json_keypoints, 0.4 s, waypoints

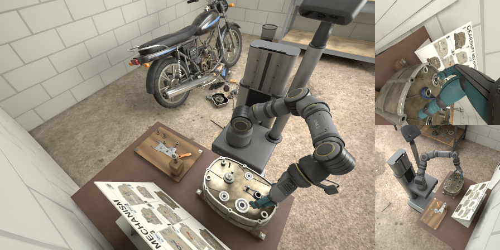R 405 224 134, -9 -38 -92, 97 -25 1, 81, tips 13 -10 103, 18 87 105, 4 89 105. Base. Camera 700 189 695, -52 -44 -73, -60 79 -6
{"arm": {"points": [415.3, 269.7, 244.4, 356.1, 236.6, 133.3, 453.4, 211.0, 134.7], "thumb": [12.8, -10.3, 103.3], "index": [18.0, 87.5, 104.8], "middle": [3.5, 89.2, 104.9]}, "base": [0.0, 0.0, 0.000]}

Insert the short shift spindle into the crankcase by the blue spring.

{"arm": {"points": [413.2, 244.2, 254.8, 366.1, 214.7, 140.3, 448.2, 194.2, 143.2], "thumb": [12.8, 3.9, 104.5], "index": [18.0, 77.4, 105.0], "middle": [3.5, 77.8, 104.9]}, "base": [-0.1, -0.1, 0.000]}
